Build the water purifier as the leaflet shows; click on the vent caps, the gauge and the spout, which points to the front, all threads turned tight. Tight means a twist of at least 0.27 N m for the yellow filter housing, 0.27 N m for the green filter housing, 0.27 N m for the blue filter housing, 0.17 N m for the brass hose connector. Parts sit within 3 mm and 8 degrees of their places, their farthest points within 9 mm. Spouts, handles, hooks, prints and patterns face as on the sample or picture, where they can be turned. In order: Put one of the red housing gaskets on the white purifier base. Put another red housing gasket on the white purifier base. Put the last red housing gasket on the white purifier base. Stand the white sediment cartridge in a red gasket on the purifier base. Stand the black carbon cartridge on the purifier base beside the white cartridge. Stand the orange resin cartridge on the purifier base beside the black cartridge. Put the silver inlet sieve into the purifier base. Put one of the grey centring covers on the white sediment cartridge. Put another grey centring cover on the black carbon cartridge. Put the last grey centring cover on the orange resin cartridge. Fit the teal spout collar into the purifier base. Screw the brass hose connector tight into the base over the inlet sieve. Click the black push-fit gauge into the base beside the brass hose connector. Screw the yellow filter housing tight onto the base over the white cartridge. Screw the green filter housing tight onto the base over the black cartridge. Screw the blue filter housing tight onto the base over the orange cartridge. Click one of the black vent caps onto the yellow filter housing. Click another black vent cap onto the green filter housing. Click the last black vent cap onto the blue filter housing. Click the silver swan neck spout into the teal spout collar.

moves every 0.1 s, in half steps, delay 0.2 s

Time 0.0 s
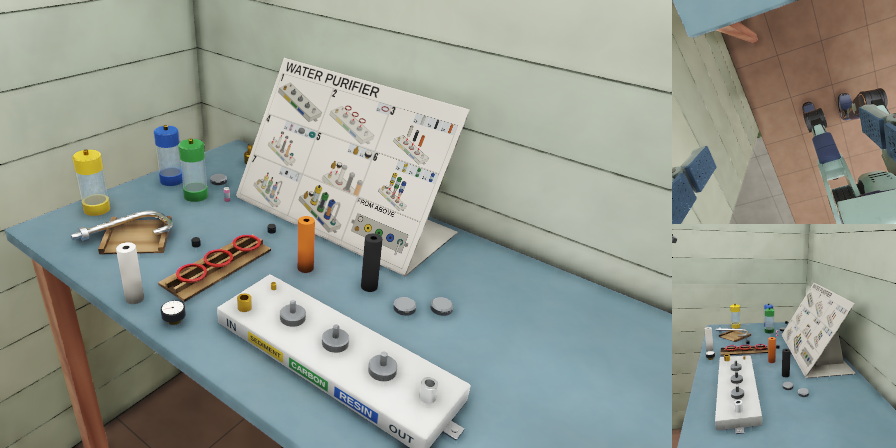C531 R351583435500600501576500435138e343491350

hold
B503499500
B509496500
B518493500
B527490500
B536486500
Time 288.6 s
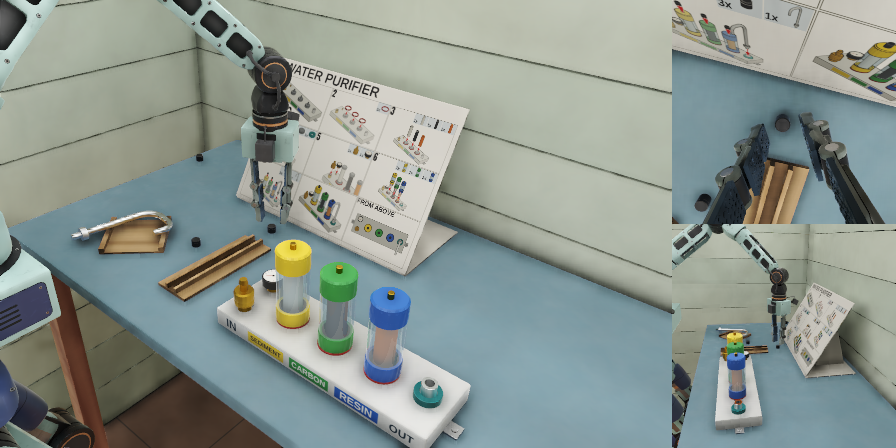C531 R474644503501600501599499486035e410521473

R498506502
R498514502
R498524502500500502500
R500528500
R500522500
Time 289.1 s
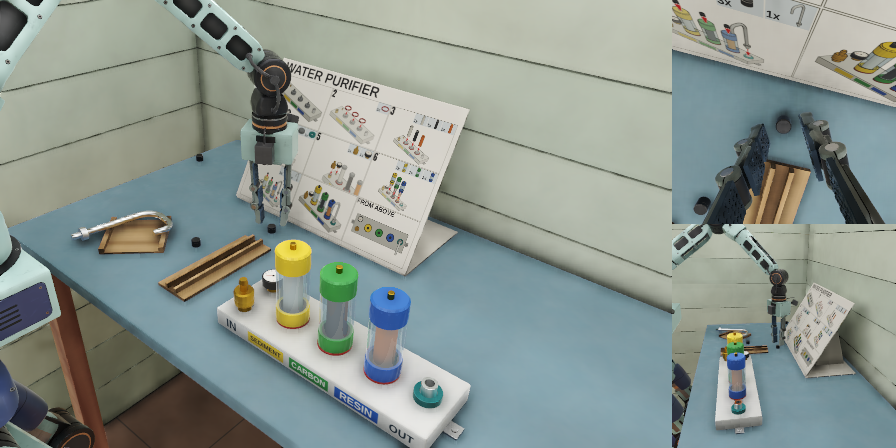C531 R474647503501600501599499486035e411523474

R500512500
R500506500
hold
R500500500
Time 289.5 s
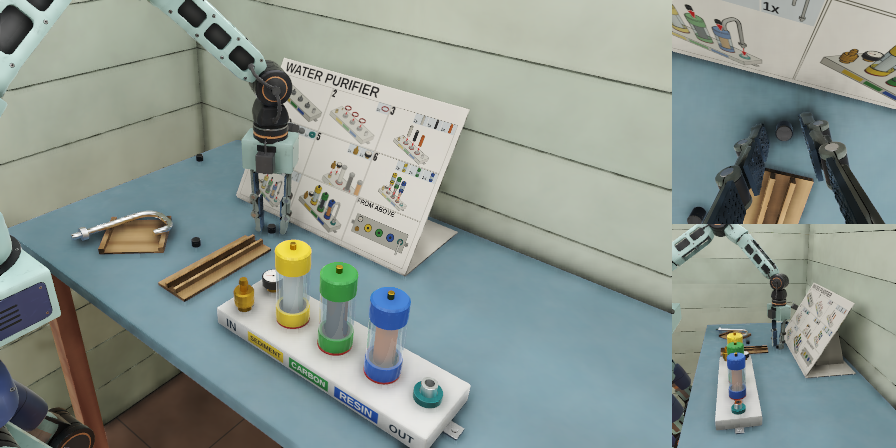C531 R474651503500600501599500486035e412524475

R500500500500500500473
hold
hold
hold
hold
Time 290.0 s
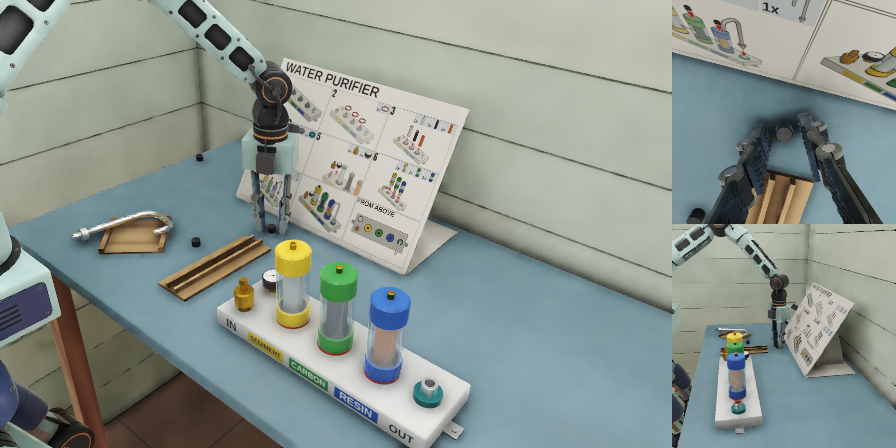C531 R474651503500600501599500486020e412525475

hold
hold
hold
R500480498
R500458496500502500500
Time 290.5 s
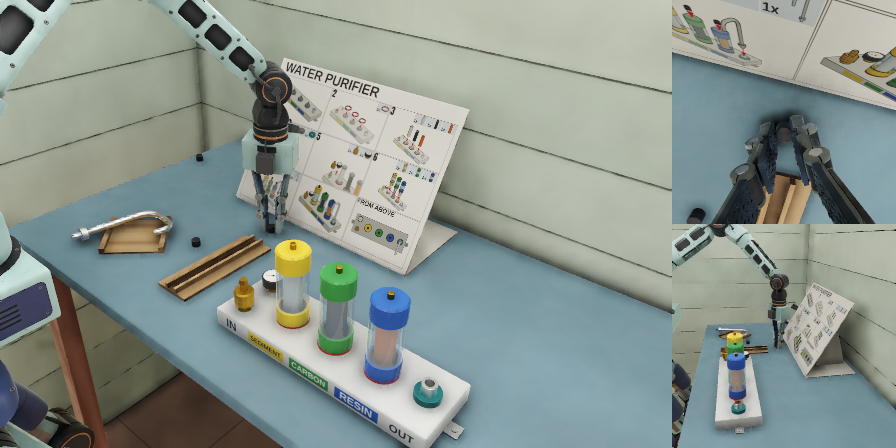C531 R474651503500600501599500486016e412525475

R504434478500508500500
R508420459500514500500e475454465
R512418439500520500500e478454460
R516424427500526500500e484456456
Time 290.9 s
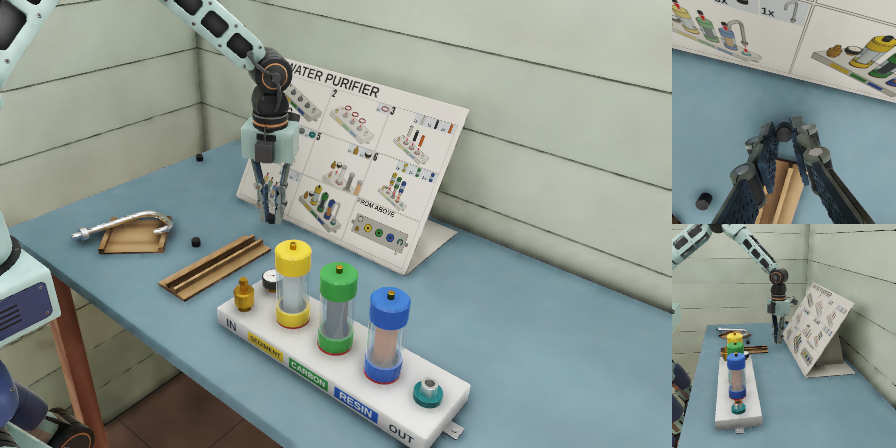C531 R474640500501600501598499482016e408517469

R521428418498532502500
R521432414498534502500
R519436412498536502500
R519438410500536500500
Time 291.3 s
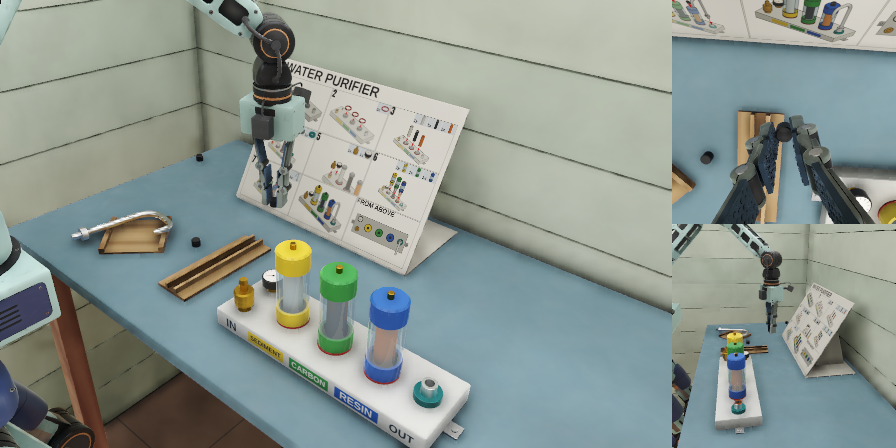C531 R477625486501600501594500465016e406509461

R522440408500538500500
R522444408498536502500
R522448406498536502500e497486472
R522452406498534500500
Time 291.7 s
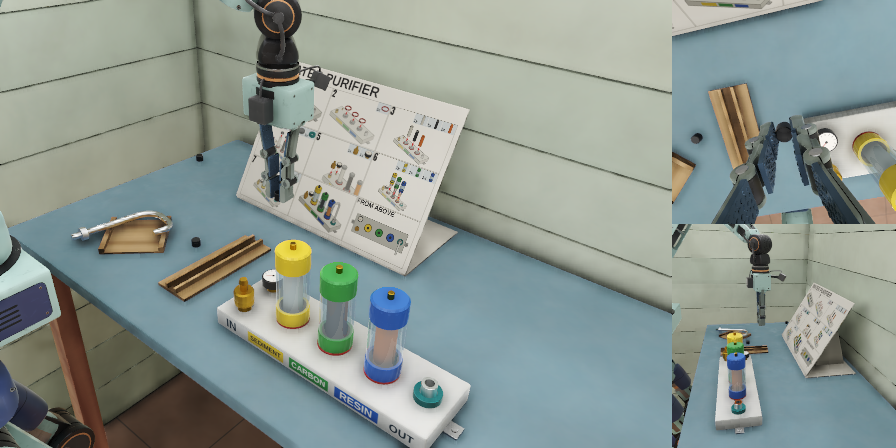C531 R482610463501600502578500437016e404501448

R522456400498530500500
R524468400498526500500
R522496408500520500500
R518520425500514500500
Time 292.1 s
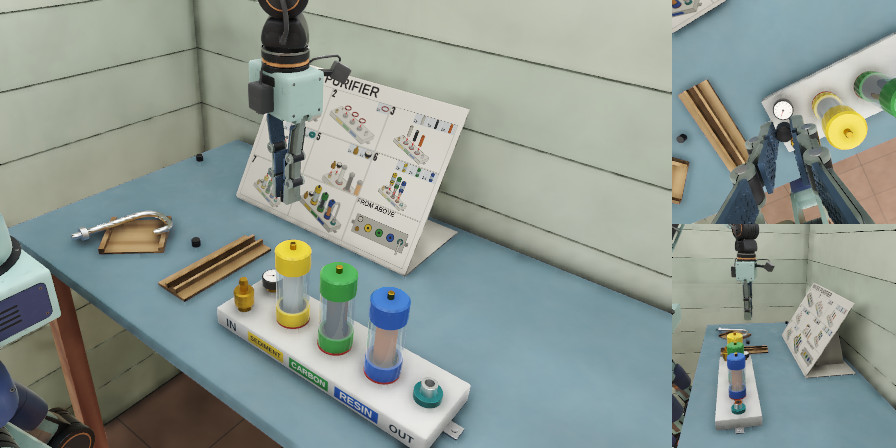C531 R487600441501600501560500420016e404498442

R511534455498508500500
R504534484498504500500
R500522498
hold
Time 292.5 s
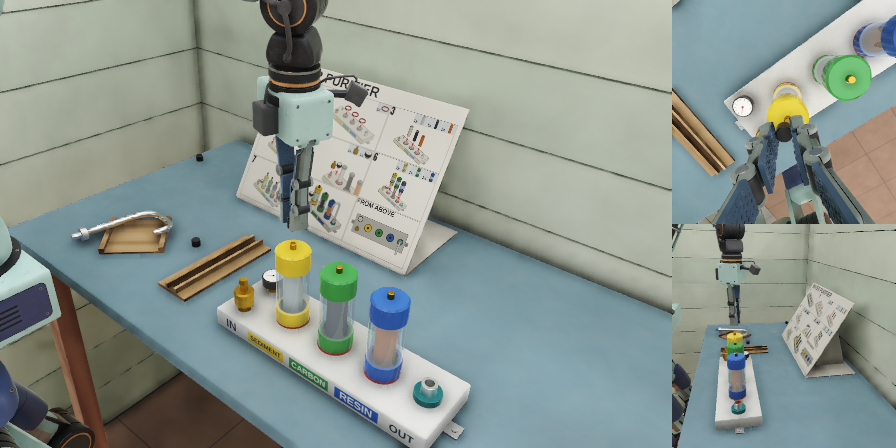C531 R490604428501600501553501415016e410500441

R500500500
hold
R500502500
R500506500
R498510500
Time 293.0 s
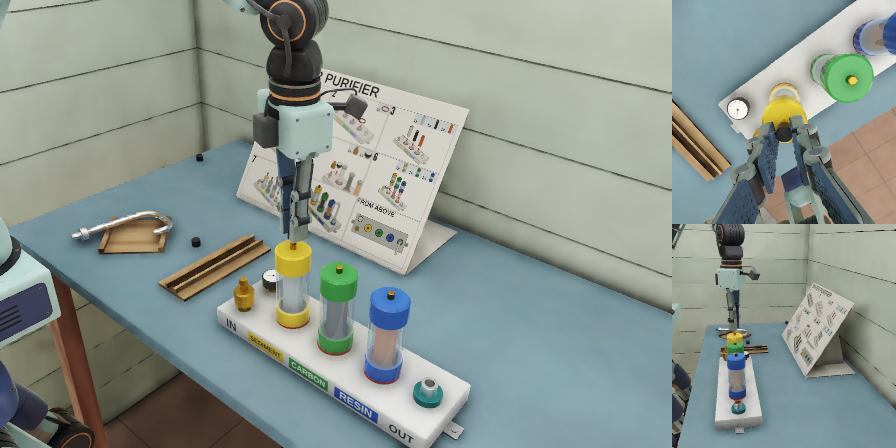C531 R490606428501600501552500415016e410500442

R498512500498500500500
R500514500
R500516500
R500516500
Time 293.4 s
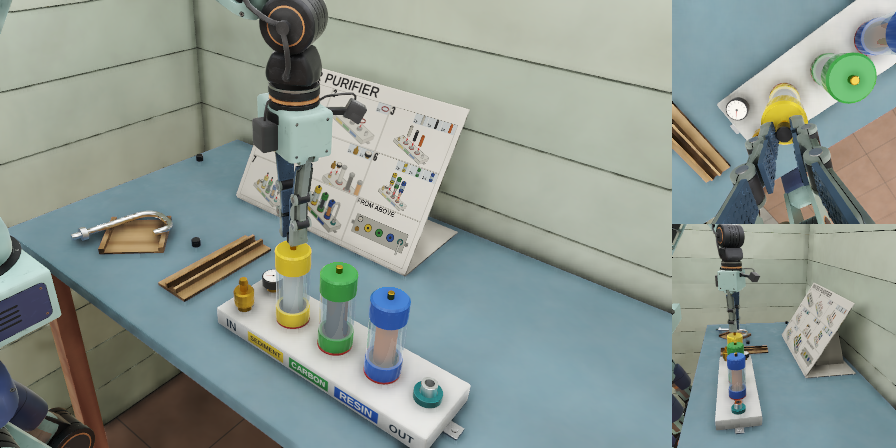C531 R489607428501600500552500415016e411501442

hold
hold
hold
R500508500
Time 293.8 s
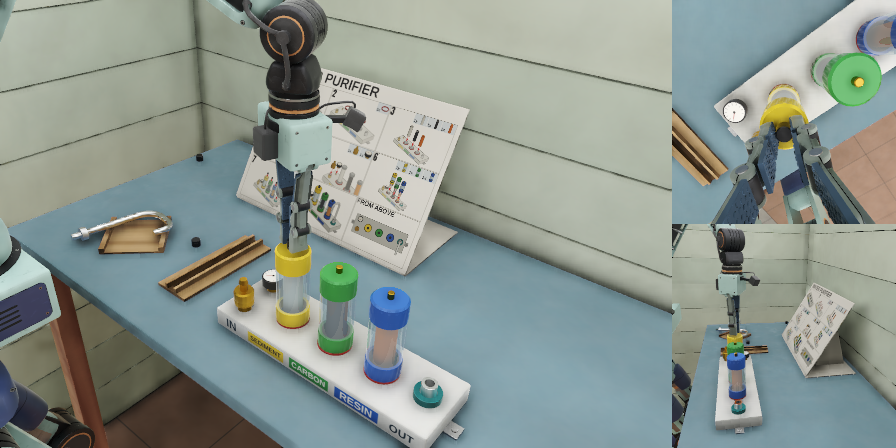C531 R490610428501600500552499415016e412501443

R500514500e507506511
R500518500
R500520500
R500520500
hold
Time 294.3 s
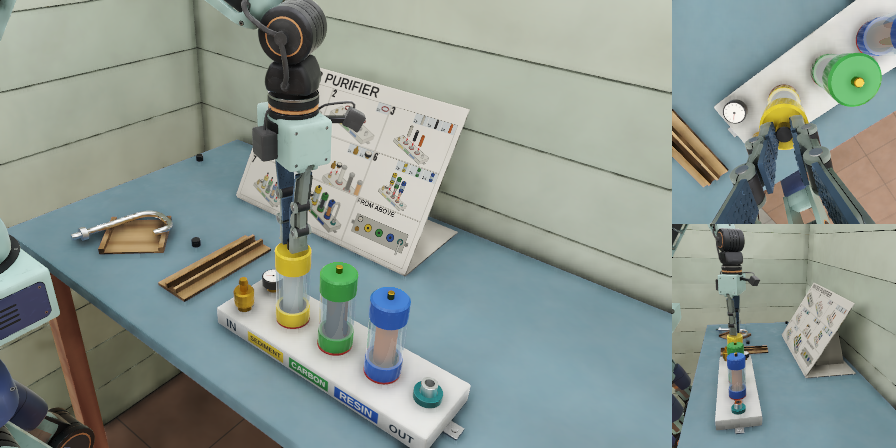C531 R490610428501600500552499415016e412502444

hold
R500512500
R500506500
R500500500
R500496500
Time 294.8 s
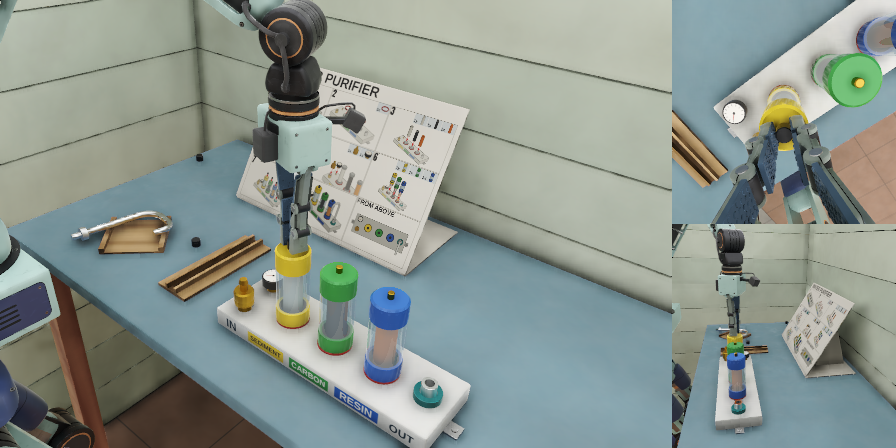C531 R490610428501600500552499415016e412502444

hold
R500496500
hold
hold
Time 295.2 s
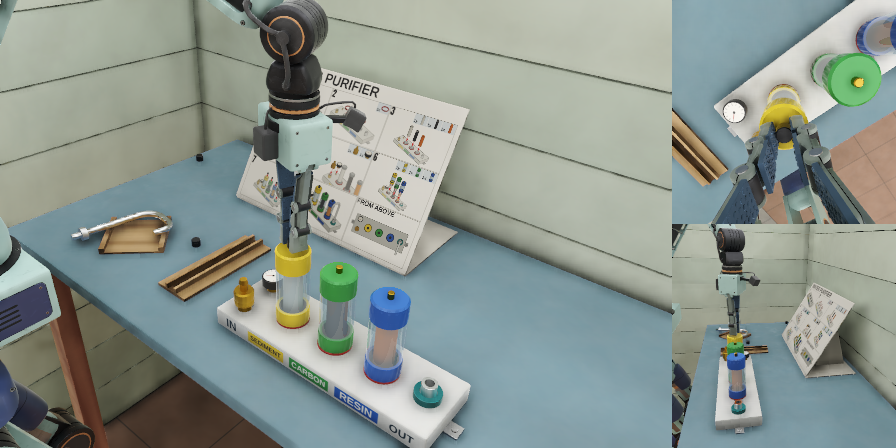C531 R490610428501600500552499415016e412502444

R500492500
R500484500
R500482500
R500486500
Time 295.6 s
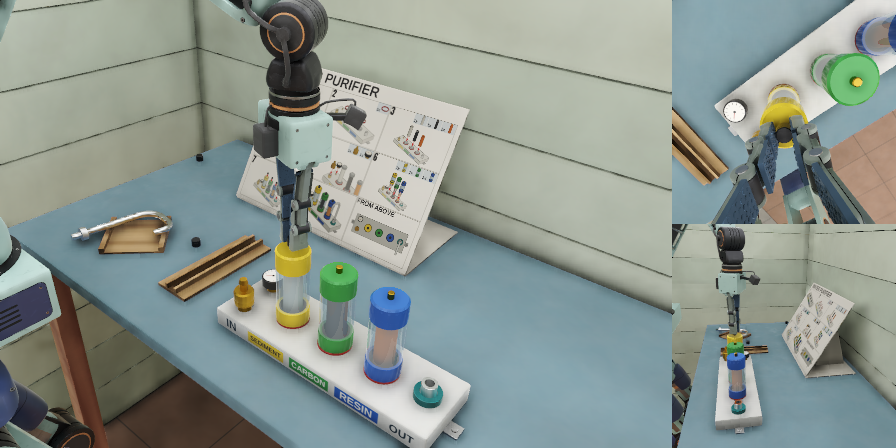C531 R490608428501600500552499415016e411501443

R500492500
hold
hold
hold
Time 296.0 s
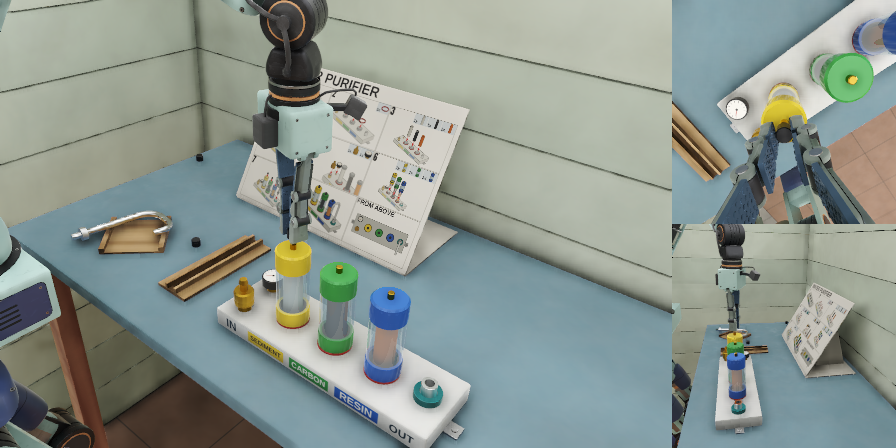C531 R490606428501600500552499415016e410500442

R500506500
R498510500
R498512500502500500500
R500512500
R500514498
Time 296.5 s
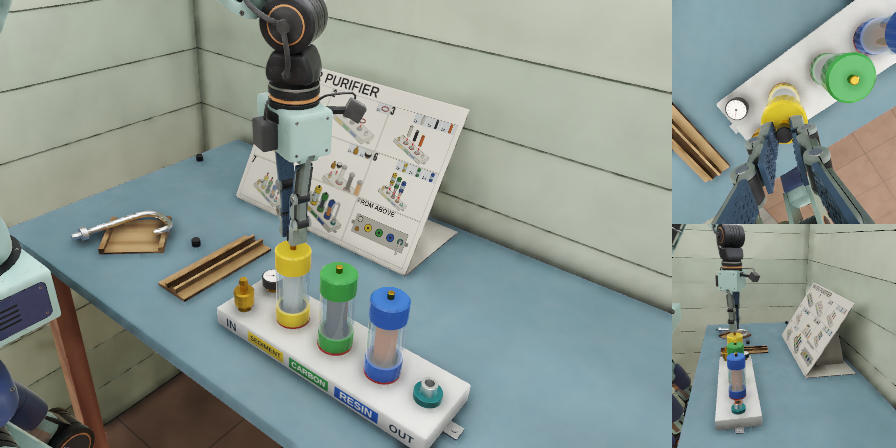C531 R489608428501600500552500415016e411501442

R500516500
hold
hold
hold
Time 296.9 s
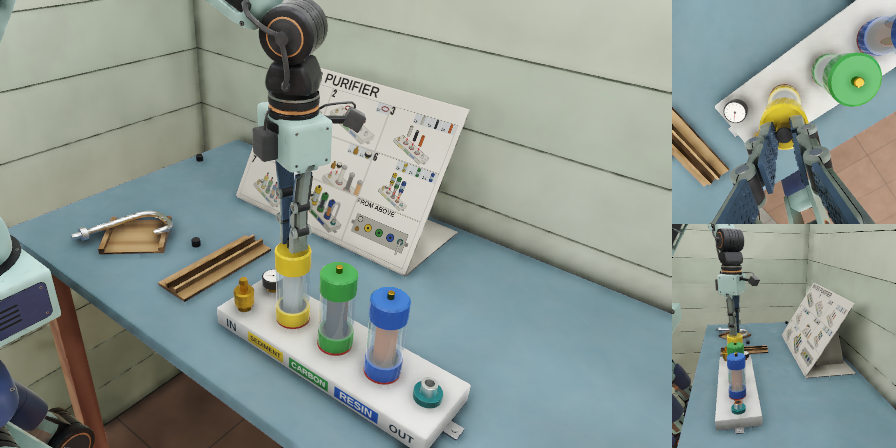C531 R490610428501600501552500415016e412501443

R500508500
R500516500
R498522500
R498528500
R498528500
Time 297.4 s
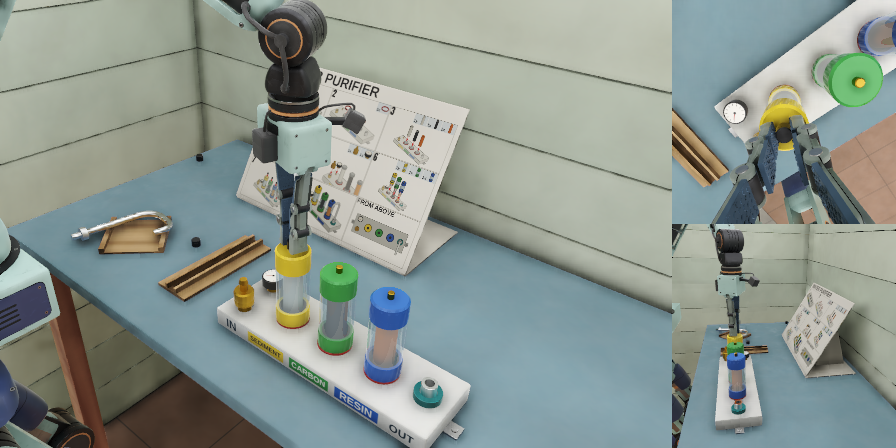C531 R490611428502600501552500415016e412501443

R498528500
hold
hold
R498518500
R498508500
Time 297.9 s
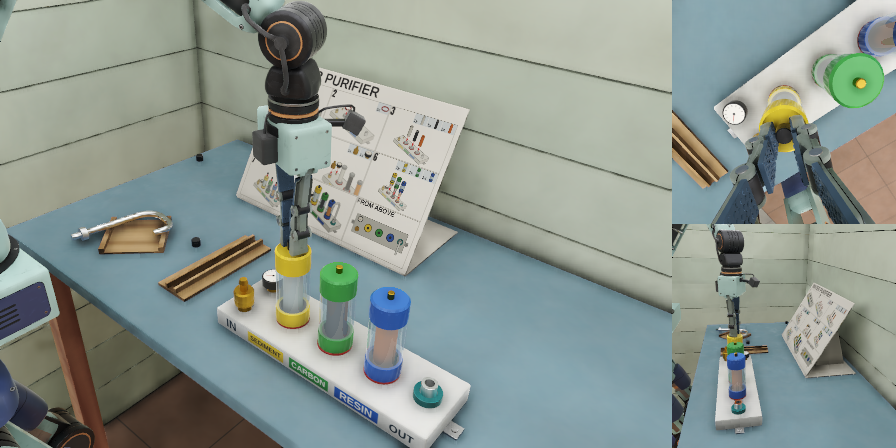C531 R490611428501600501552500415016e413502443

R498502500
R498498500
R498496500
hold
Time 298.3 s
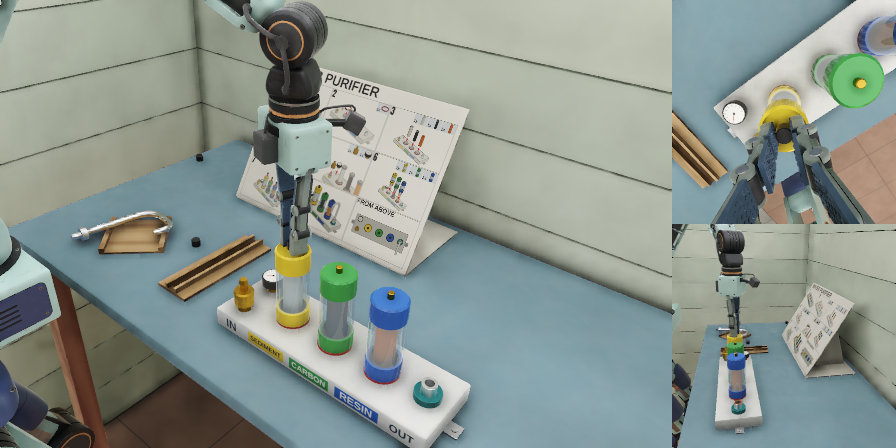C531 R490611428501600500552500415016e412502443

hold
R498496500500500500513
hold
hold
R502500500
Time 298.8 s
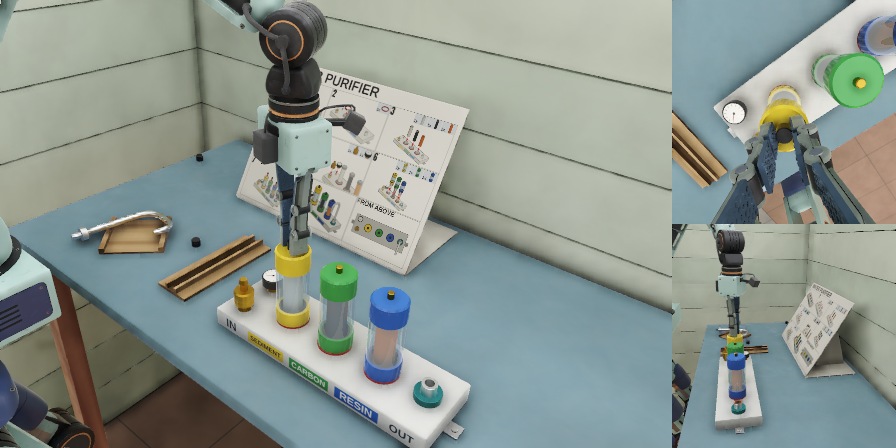C531 R489611428501600500552500415025e412501443

R502492500
R500476500e490498499
R493462507e478492496
R482456520
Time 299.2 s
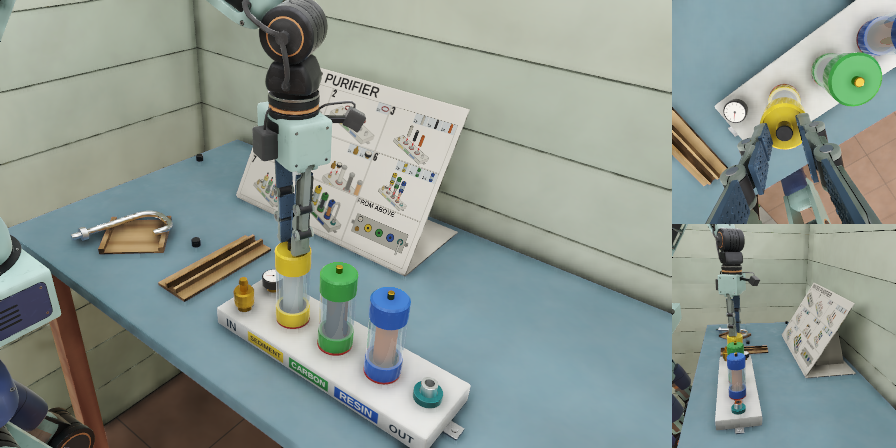C531 R490608428501600501552500415029e411501443

R468464539500498500506
R450482559
R438504572
R436522574500498502500
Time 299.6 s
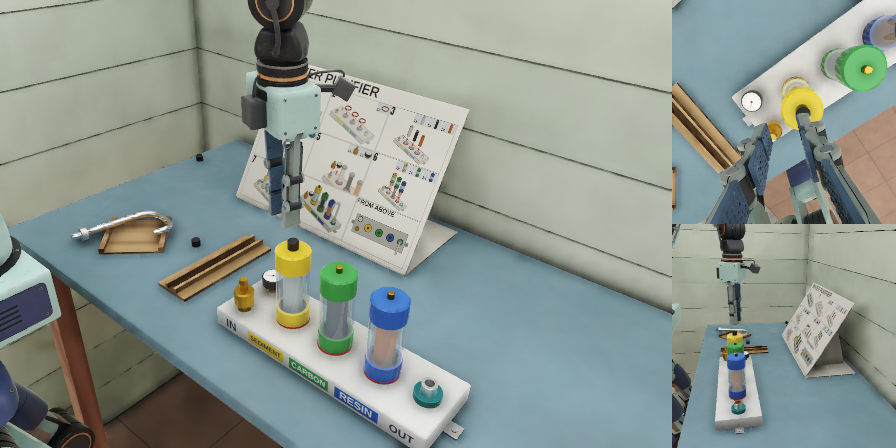C531 R483601436501600501553500415035e401496439

R436532574500496502500e463494504
R436536572500496500500e467496509
R436540572500496500500
R441542568500496500500
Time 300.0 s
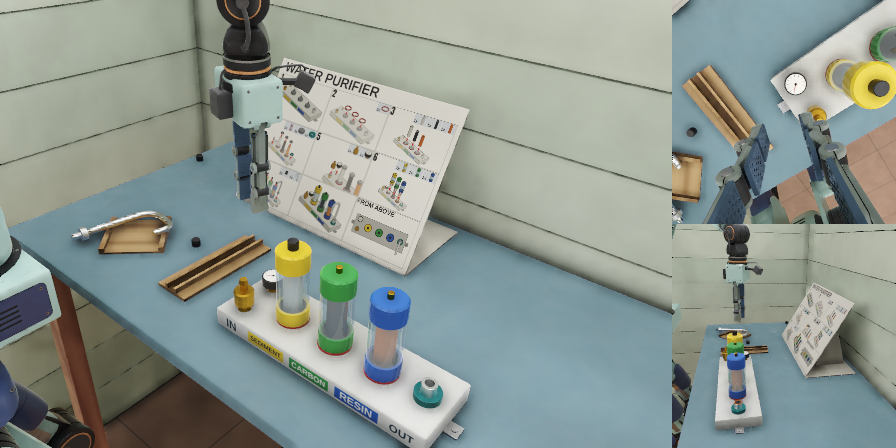C531 R469607452501600500555500416035e392495439

R440548570
R441548568502496502500
R443550566
R445554563502496500500
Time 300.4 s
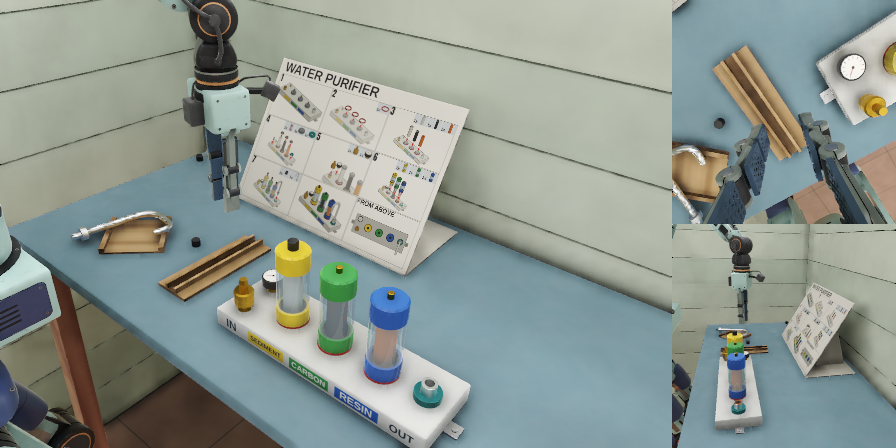C531 R456617468501600500557499418035e388496444

R447558561
R448566559500498500500e484528555
R454568552500498500500e490532557
R465570543502498500500e499532552
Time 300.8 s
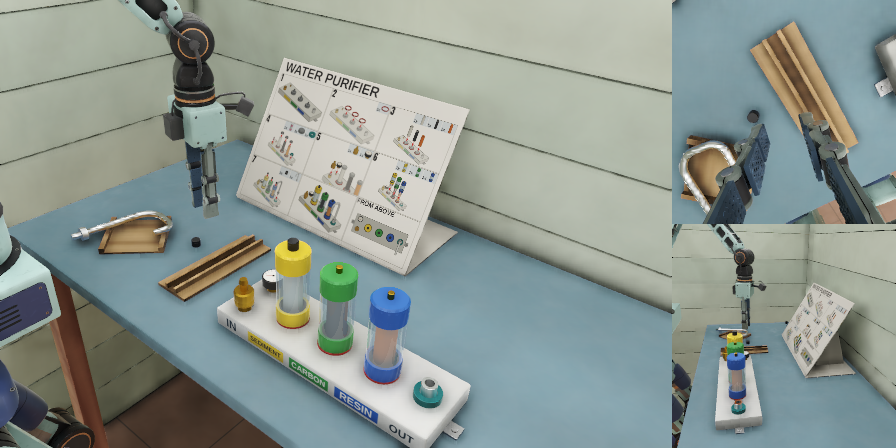C531 R446628480501600500559499419035e386499451

R479560524
R491544509
R498526502
R500510500
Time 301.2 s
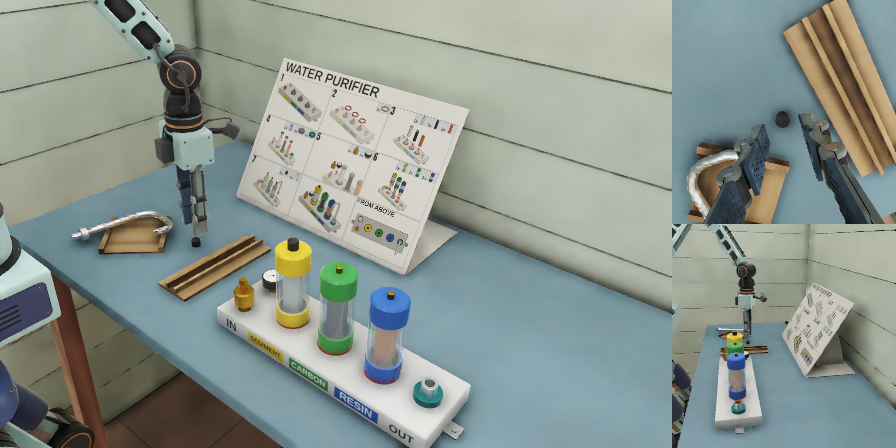C531 R439643488501600500560499420035e386507464

hold
hold
hold
R502506500
